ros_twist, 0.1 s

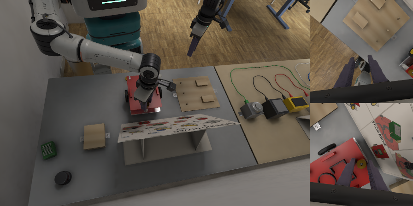R 522 18 113, 0 0 -100, 64 -77 -1, 36. L 340 330 183, 0 0 -100, 62 -78 0, 38. Base. Camera 813 -123 736, -40 25 -88, 37 93 10

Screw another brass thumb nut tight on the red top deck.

right_twist: {linear: {x: 0.004, y: -0.007, z: -0.002}, angular: {x: 0.00, y: 0.00, z: 0.03}}
right_gripper: {position: 0.000}
left_twist: {linear: {x: 0.000, y: 0.000, z: 0.000}, angular: {x: 0.00, y: 0.00, z: 0.00}}
left_gripper: {position: 0.038}
cmd_vel: {linear: {x: 0.000, y: 0.000}, angular: {z: 0.00}}
